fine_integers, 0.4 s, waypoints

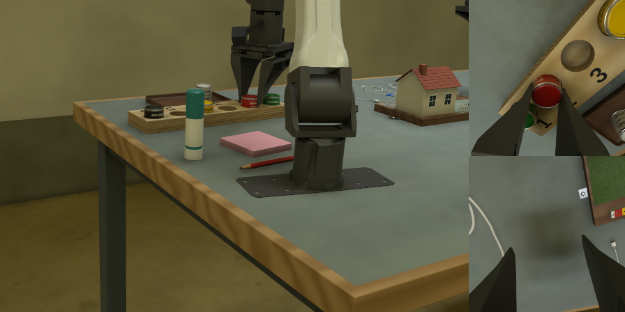R 399 -296 117, -3 -1 -100, -8 100 0, 75. L 378 266 36, 0 0 -100, 76 65 0, 31. Camera -629 684 285, 88 -35 -31, -35 -94 5
39913,-29571,11721,1240,-31080,86,7500,37820,26569,3636,-13059,-28525,29,3077

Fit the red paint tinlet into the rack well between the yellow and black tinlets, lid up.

39913,-29569,11722,1241,-31080,85,7500,37946,26838,7890,-13024,-28412,-313,2704
